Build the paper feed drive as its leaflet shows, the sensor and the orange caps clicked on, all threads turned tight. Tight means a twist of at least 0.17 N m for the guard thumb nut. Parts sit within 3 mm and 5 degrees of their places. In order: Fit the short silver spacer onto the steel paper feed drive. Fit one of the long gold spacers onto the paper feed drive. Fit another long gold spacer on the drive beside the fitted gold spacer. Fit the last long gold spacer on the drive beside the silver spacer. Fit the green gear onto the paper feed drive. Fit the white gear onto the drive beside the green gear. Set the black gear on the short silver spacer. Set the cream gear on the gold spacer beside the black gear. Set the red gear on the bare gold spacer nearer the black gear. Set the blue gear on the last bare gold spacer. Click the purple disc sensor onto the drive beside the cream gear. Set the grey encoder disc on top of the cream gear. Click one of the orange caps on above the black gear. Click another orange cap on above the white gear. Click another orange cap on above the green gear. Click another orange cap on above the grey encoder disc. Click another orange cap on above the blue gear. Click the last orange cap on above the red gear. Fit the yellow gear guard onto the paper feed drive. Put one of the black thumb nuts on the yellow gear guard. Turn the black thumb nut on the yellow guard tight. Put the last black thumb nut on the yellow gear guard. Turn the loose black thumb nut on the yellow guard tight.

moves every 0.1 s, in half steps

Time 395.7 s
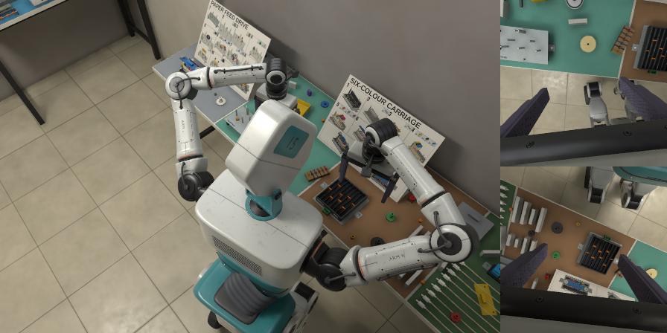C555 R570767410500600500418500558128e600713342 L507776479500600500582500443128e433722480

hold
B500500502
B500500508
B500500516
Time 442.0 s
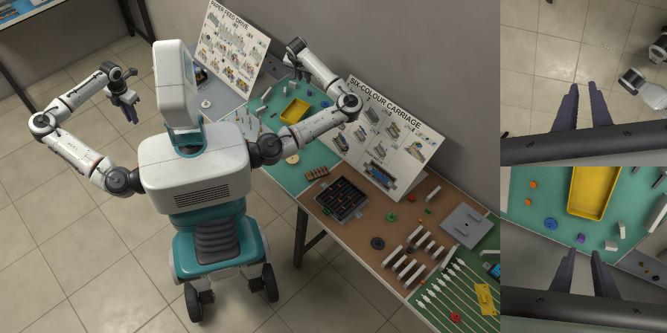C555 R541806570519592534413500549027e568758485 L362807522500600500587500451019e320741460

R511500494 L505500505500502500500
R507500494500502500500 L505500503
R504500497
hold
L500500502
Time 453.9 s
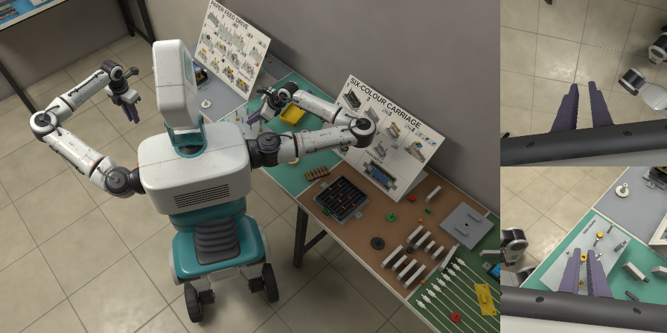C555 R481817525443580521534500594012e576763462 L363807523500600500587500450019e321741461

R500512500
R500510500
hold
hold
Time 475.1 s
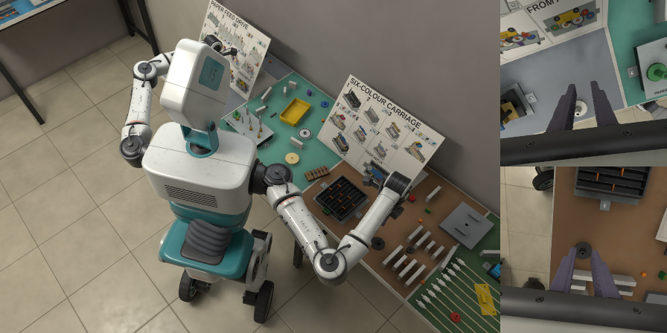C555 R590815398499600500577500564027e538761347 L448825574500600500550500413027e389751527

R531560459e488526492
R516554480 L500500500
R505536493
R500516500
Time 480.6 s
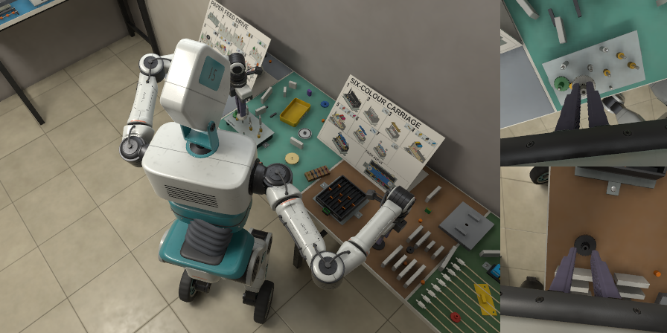C555 R593825394500600500577500564027e536765346 L473816534500600500550500413012e399740524

L500512500
L500510500
L500506500
hold
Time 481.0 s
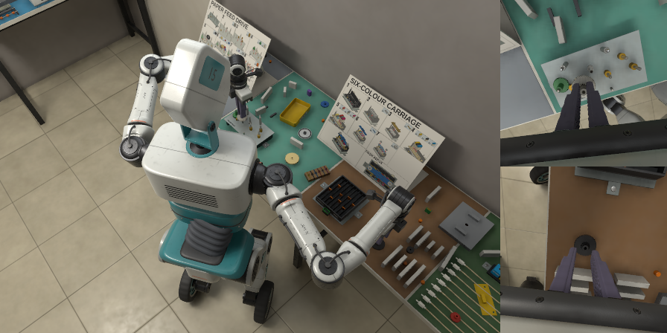C555 R593825394500600500577500564027e536765346 L473817535500600500550500413012e399741524

hold
L500512500
L500522500
L500530500
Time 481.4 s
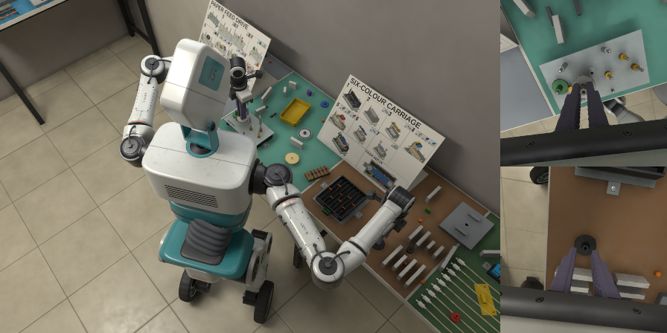C555 R593825394500600500577500564027e536765346 L473821534500600500550500413012e399743525

L500532500e500508502
L498526500
L500516500500500500510
L500508500500500500507
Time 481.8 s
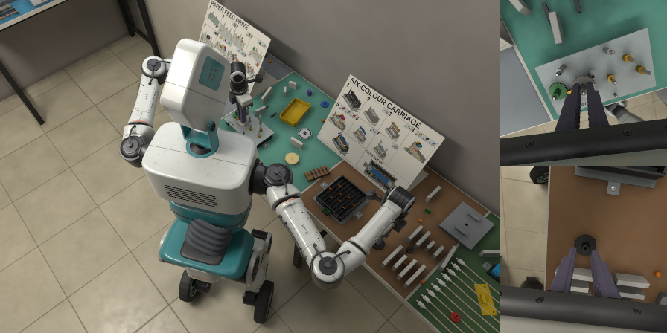C555 R593825394500600500577500564027e536765346 L473825535500600500550500413012e400744525

hold
hold
hold
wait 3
R500510502 L498488500
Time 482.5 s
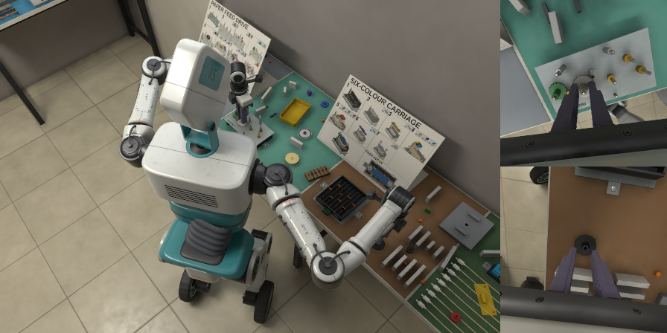C555 R593825394500600500577500564027e536765346 L473826534500600500550500413019e400745525

R501522504 L496470501
R501536504 L489446504
R502542502 L473430509
R500534500 L446432517e447466492
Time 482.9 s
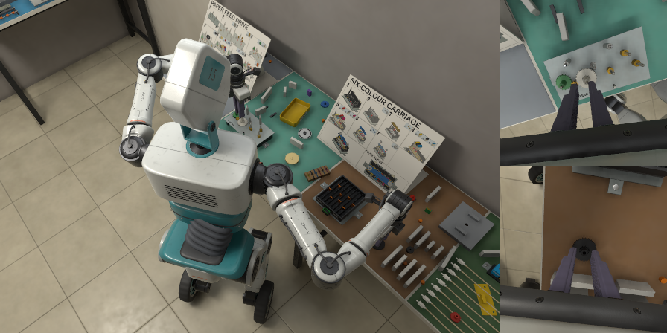C555 R593831395500600500577500564027e537766346 L471817535500600500550500413019e396740524

R500522500500500500473 L424446526e427472492
L406468531e415488493
R500502500 L400488532e411502491
L396498533e412510489
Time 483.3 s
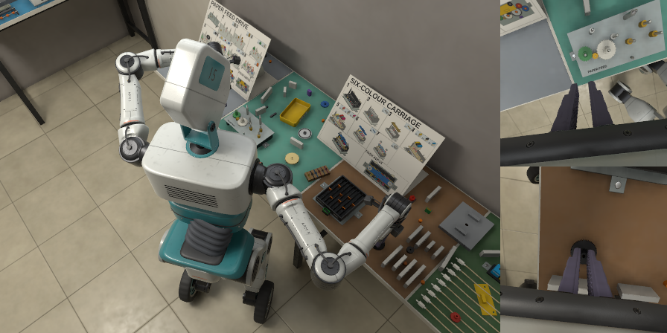C555 R593835395500600500577500564012e537767346 L450807542500600500550500413019e377737522

L399500535e415512484
L406502531e427512482
L416502527e437512480
L439500520e456508484
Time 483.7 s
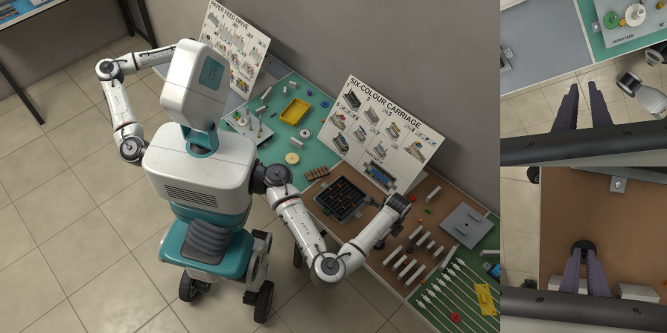C555 R593835395500600500577500564011e537767346 L432807548500600500550500413019e360740518

L464500513
L485500505
L496502501
hold
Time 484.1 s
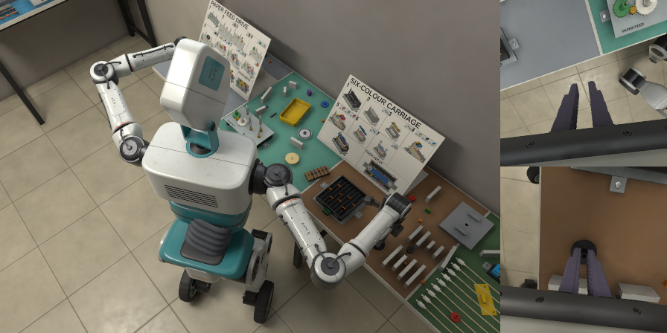C555 R593835395500600500577500564011e537767346 L425807550500600500550500413019e357740517

hold
hold
R500488500
R500470500e500500500
R498446500e500494500 Le500500500
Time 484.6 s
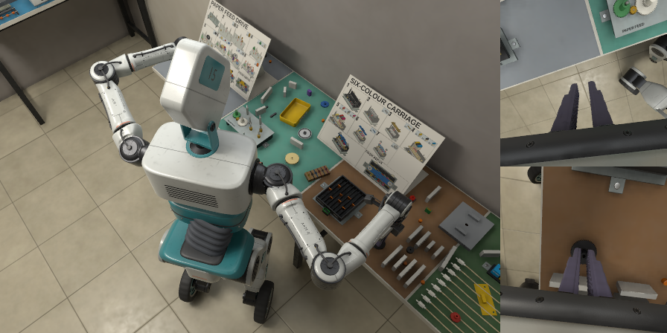C555 R593832395500600500577500564011e537767346 L425807550500600500550500413019e357740517

R497424505e504482501 Le500502500
R491410516500500500500e511474506 Le500500500
R482410532e520474510 Le500500500
R468428555
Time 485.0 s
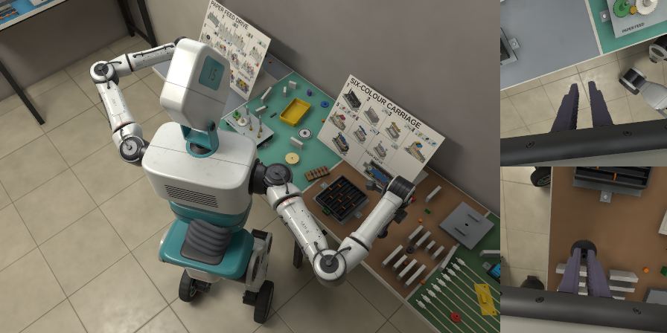C555 R591814399501600500577500564011e539762347 L425807550500600500550500413019e357740517

R459452578500498500500
R451476589500496502500e537464523
R448492594500496502500e542462528
R448500594502496502500
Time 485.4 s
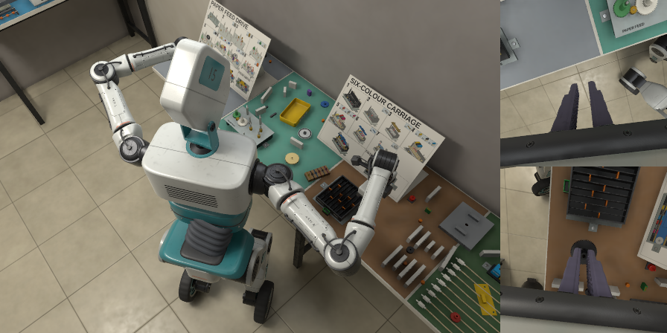C555 R581807417501600499575500566011e547755352 L425807550500600500550500413019e357740517

R448502594502496502500 L500500500
R446502595
R441500593502498502500
R439500590502496502500
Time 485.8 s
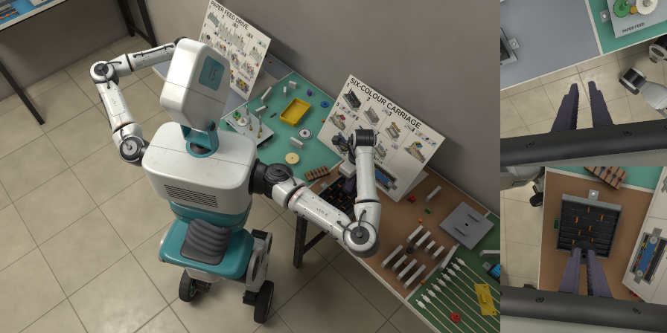C555 R568807437501600499574500567011e562753364 L425807550500600500550500413019e357740517

R438500588
R436500586500496502500
R433500585
R431502583502496500500
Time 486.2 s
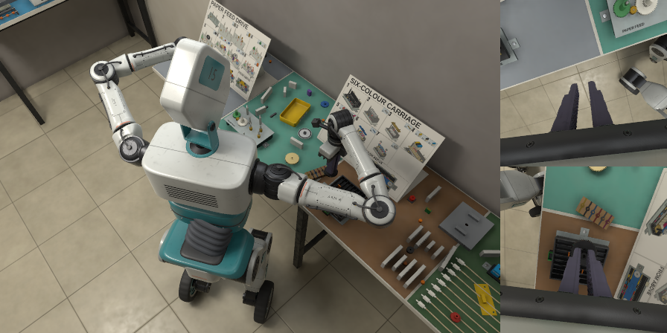C555 R556807454500600499572500569011e578758388 L425807550500600500550500413019e357740517

R431502581
R428500580500498502500e526540648
R426498578500496502500e507526646
R426498578e494508634
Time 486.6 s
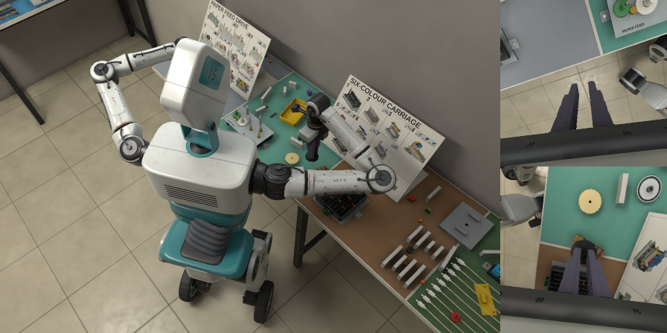C555 R540807472500600499571501571011e583767421 L425807550500600500550500413019e357740517

R426500578502496500500e485484619
R426500578e476466605 Le498502500
R426500578502496502500e466454597
R426500578e459460592
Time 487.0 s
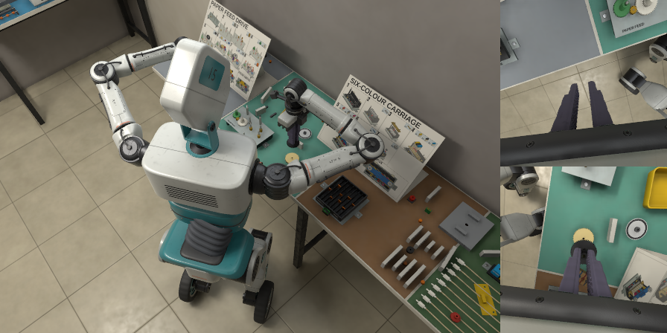C555 R522807491501600499568500573011e577761447 L425807550500600500550500413019e357741517

R426500578502496502500e451474591
R426500578e446470584
R426500580502496502500e442472577
R426500580e439484571
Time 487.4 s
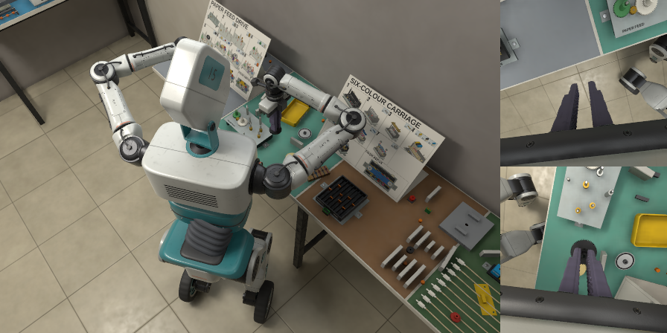C555 R505807508501600499567500575011e565754466 L425807550500600500550500413019e357741517

R426500578503496504500
R426502578
R428508578502496502500
R435520570
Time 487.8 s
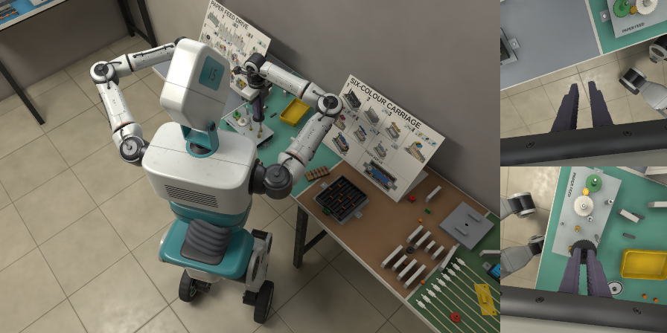C555 R489808525501600499565500576011e548753481 L425807550500600500550500413019e357741517

R447530560502498502500
R469532537
R487528517
R497516507
